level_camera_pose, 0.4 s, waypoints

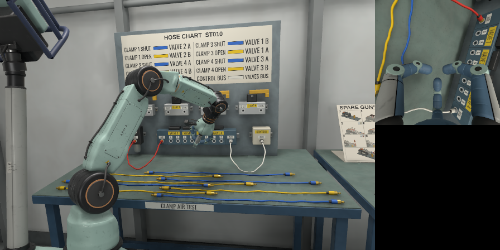R 29 328 1211, -36 81 47, 35 -35 87, 24, tips 0 -20 133, 17 10 133, -18 10 132. Base. Camera 463, -1 19 98, 100 4 0
R507582553464581547535465587024t500500500i500500500m500500500 B500500500

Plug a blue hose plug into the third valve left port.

R485586548451584524493469595024
